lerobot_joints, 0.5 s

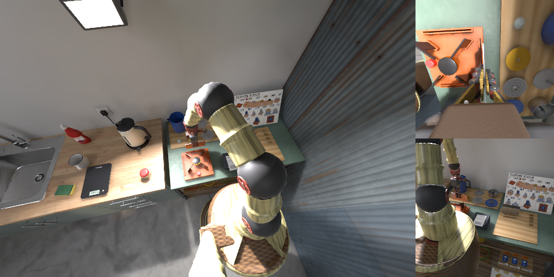R joints -25 26 40 87 -1 27 -70, 532 227 982, 0 -1 -100, 100 10 0, 2. Torso joints 424. Base. Camera 45 189 1899, 50 -6 -87, -11 -99 0
{"j1.pos": -24.5, "j2.pos": 25.9, "j3.pos": 39.9, "j4.pos": 86.9, "j5.pos": -1.3, "j6.pos": 27.4, "j7.pos": -69.9, "grip.pos": 1, "t1.pos": 424.3, "forward.pos": 0.0, "left.pos": 0.0, "turn_left.pos": 0.0}

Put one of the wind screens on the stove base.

{"j1.pos": -25.6, "j2.pos": 29.1, "j3.pos": 40.5, "j4.pos": 84.7, "j5.pos": -0.2, "j6.pos": 25.5, "j7.pos": -69.7, "grip.pos": 0, "t1.pos": 424.3, "forward.pos": 0.0, "left.pos": 0.0, "turn_left.pos": 0.0}
